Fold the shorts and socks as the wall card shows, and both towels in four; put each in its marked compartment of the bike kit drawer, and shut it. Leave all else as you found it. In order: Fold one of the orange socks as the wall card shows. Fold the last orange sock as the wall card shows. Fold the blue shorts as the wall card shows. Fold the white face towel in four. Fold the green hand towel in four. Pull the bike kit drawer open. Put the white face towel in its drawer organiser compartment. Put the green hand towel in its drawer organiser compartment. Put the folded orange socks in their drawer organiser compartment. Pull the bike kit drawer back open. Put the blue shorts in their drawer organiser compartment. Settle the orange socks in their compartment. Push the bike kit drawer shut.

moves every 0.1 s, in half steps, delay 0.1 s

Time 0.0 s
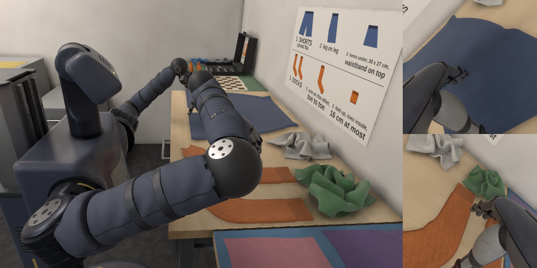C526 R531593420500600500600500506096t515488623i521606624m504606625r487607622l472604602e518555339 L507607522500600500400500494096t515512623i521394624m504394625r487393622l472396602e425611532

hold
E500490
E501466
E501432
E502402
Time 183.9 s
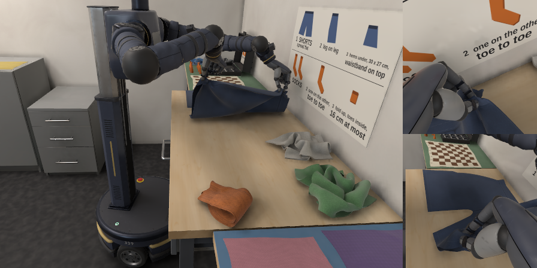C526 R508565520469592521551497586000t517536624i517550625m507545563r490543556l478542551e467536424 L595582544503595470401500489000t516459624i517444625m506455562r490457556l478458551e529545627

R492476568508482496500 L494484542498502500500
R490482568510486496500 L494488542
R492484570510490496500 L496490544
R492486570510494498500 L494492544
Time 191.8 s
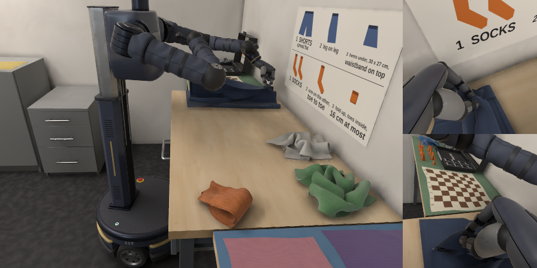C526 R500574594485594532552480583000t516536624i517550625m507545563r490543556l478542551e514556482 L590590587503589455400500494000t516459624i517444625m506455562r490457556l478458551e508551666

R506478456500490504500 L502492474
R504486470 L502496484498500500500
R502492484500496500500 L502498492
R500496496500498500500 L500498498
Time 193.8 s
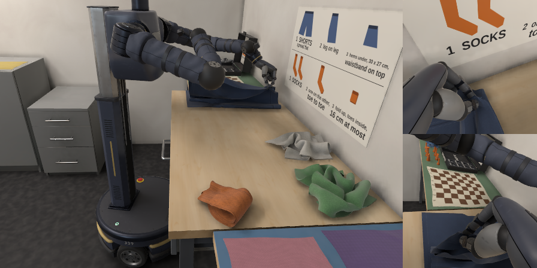C526 R500571587483594530550482585000t516536624i517550625m507545563r490543556l478542551e512553474 L590589583503587451400500494000t516459624i517444625m506455562r490457556l478458551e509552664

R492540548492520496500 L496520532488500500500e476500524
R494542544492520496500 L496520528488500498500
R494542540492520496500 L496522526488500498500
R494544536492520496500e502516560 L498522526488500498500
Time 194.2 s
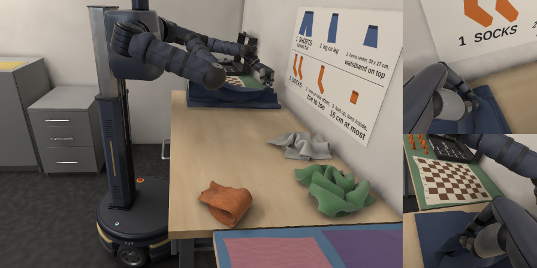C526 R499580597490596527561485578000t516536624i517550625m507545563r490543556l478542551e515557488 L590593589504582443400500494000t516459624i517444625m506455562r490457556l478458551e504553669

R494546534492520498500 L498526524488500500500
R494548532492518500500 L498526522490500500500
R496550530490518502500 L496526520492500500500
R496552528490518504500 L496528520492500500500
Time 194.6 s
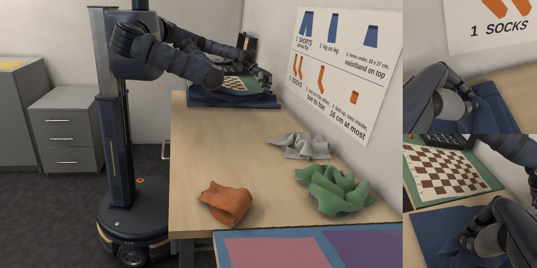C526 R498591604494597522572489569000t516536624i517550625m507545563r490543556l478542551e514561501 L589599594504577437400500494000t516459624i517444625m506455562r490457556l478458551e500555672

R496554526490518504500 L498530520492500498500
R496554524490518502500e470550542 L498532518492500498500
R496552522492516502500e460564536 L498530514492500500500
R496546518494516502500e460558530 L498528512494498500500
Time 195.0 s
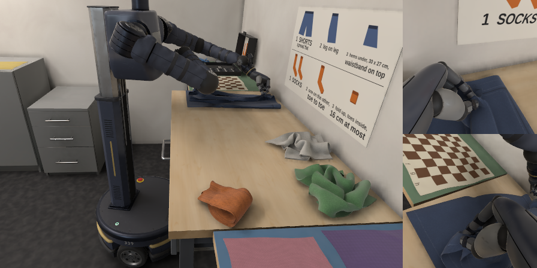C526 R498603610493599515581497559000t516536624i517550625m507545563r490543556l478542551e510569511 L589605598504573432400500494000t516459624i517444625m506455562r490457556l478458551e497557674

R498538510494512502500e468542522 L498522508496500500500
R498526506496508502500e476530514 L498516506496500500500
R500514504e486516506 L500508502
hold
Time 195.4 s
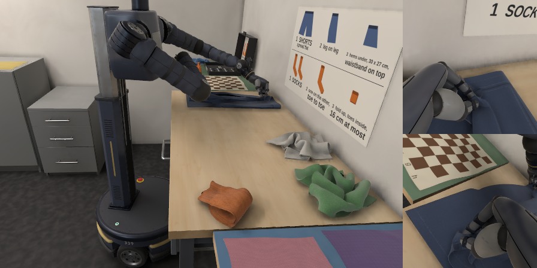C526 R497610612492599512585500552000t516536624i517550625m507545563r490543556l478542551e503579516 L589610600504571429400500494000t516459624i517444625m506455562r490457556l478458551e496559674

hold
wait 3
L500500498
hold
L500500498
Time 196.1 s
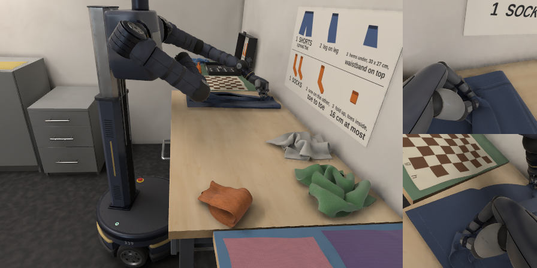C526 R497610612493599512585500553000t516536624i517550625m507545563r490543556l478542551e502580516 L589610600505571429400500494000t516459624i517444625m506455562r490457556l478458551e496559674

hold
hold
R500482494502496500500 L500488496502500500500
R502464490504492498500 L500476490506500500500
R502444482508486498500 L500464484508500500500
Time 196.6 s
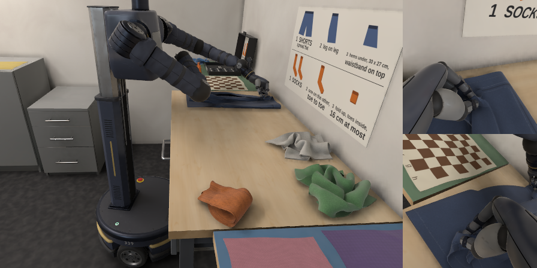C526 R498608611493599513584499554000t516536624i517550625m507545563r490543556l478542551e503579516 L589608599504571430400500493000t516459624i517444625m506455562r490457556l478458551e496559674

R502430476512480498500e526474460 L502456482510500502500
R504426470512478498500e540450450 L504452480510500500500
R504428468512478498500e546430446 L502456478510500500500
R504432466514478498500e538428442 L502458476512500502500
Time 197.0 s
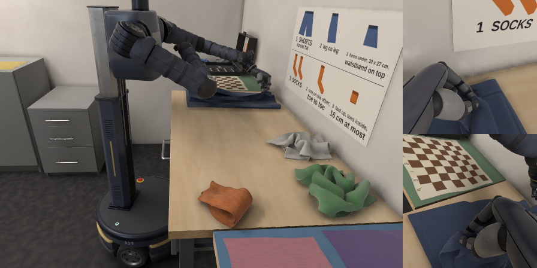C526 R498593606492598520575492565000t516536624i517550625m507545563r490543556l478542551e508573508 L589599595504576435400500493000t516459624i517444625m506455562r490457556l478458551e498556674

R504434464514480498500e524448436 L502458474512500502500
R504438460512480500500 L502462474510500500500
R504442458510480500500 L502466472510500500500
R506442456506484500500 L504468472510500500500
